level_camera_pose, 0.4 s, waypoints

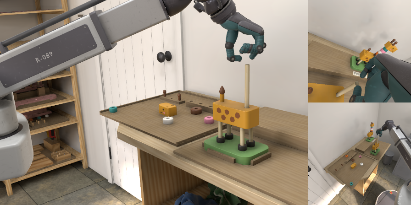R 228 172 931, 4 100 2, 98 -4 18, 6, tips 18 29 104, 18 66 105, 7 35 84, -9 31 76, -18 32 68. Base. Camera 447, -2 27 96, 100 6 0
R557543483504600502598496518006t500500500i500500500m500500500r500500500l500500500 B500500500

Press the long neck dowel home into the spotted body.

R557537482520596518591475533006t500500501m499501502r500500501l500500503
